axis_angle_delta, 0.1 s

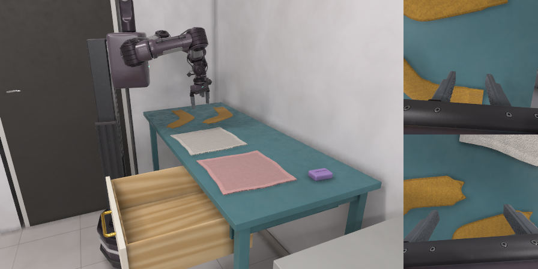R 428 54 949, 4 3 -100, -81 -58 -5, 110. L 490 349 938, 0 -5 -100, -3 100 -5, 50. Base. Camera 142 -1634 1383, 16 93 -35, 98 -18 -3

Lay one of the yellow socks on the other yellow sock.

right position: 0.0 0.0 0.0
left position: 0.0 0.0 0.0
base: 1.2 2.0 -0.5
